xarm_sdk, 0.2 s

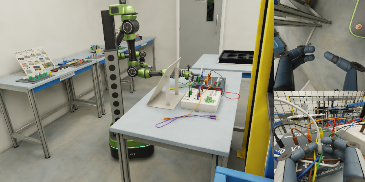R 599 -479 943, 72 -68 -14, -69 -73 5, 9, tips 0 -13 130, 12 12 130, -12 14 131. L 258 219 806, 55 0 -84, -84 1 -55, 21, tips 0 20 130, 12 -18 131, -12 -18 131. Base. Camera 46 -2091 1505, 2 93 -36, 100 -5 -7
right.set_servo_cartesian([598.9, -479.4, 942.7, 161.9, -81.6, -25.4])
right.set_gripper_position(62)
right.move_thumb(0.0, -13.2, 129.7)
right.move_index(11.5, 12.3, 130.5)
right.move_middle(-11.5, 14.0, 130.8)
left.set_servo_cartesian([257.7, 219.4, 806.1, -146.6, 0.3, -90.3])
left.set_gripper_position(140)
left.move_thumb(0.0, 19.6, 129.6)
left.move_index(11.5, -18.4, 130.9)
left.move_middle(-11.5, -18.4, 130.6)
base.move(0.0, 0.0, 0.0)

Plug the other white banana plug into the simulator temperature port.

right.set_servo_cartesian([598.9, -479.2, 942.5, 161.9, -81.6, -25.4])
right.set_gripper_position(0)
right.move_thumb(0.0, -10.8, 129.2)
right.move_index(11.5, 10.3, 130.5)
right.move_middle(-11.5, 9.0, 130.8)
left.set_servo_cartesian([257.6, 219.6, 806.0, -146.6, 0.2, -90.3])
left.move_thumb(0.0, 19.5, 129.6)
left.move_index(11.5, -18.8, 131.0)
left.move_middle(-11.5, -18.5, 131.0)
base.move(0.0, 0.1, 0.0)
